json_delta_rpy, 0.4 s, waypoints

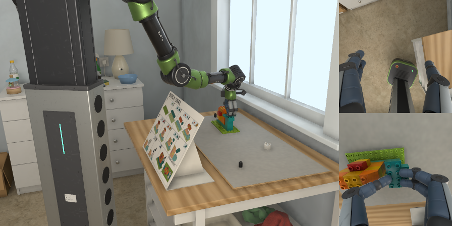R 516 -532 98, 2 0 -100, -91 -42 -2, 15, tips 0 -16 129, 12 16 130, -12 16 130. L 475 221 256, 19 10 -98, 19 -98 -6, 126, tips 0 75 145, 12 -74 147, -12 -74 147. Base. Camera -1126 -646 634, 92 24 -30, 24 -97 -4

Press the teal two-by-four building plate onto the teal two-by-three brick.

{"right": {"position": {"x": -0.2, "y": 0.9, "z": -1.1}, "rotation": {"roll": 0.3, "pitch": 0.4, "yaw": 0.0}, "grip": 0.11, "thumb": {"thumb_x": 0.0, "thumb_y": -1.1, "thumb_z": 0.4}, "index": {"index_x": 0.0, "index_y": 0.0, "index_z": -0.1}, "middle": {"middle_x": 0.0, "middle_y": 0.0, "middle_z": -0.1}}, "left": {"position": {"x": 0.5, "y": -0.3, "z": 0.0}, "rotation": {"roll": 0.0, "pitch": 0.1, "yaw": 0.0}}, "base": {"forward": -0.1, "left": -0.1, "turn_left": 0.0}}
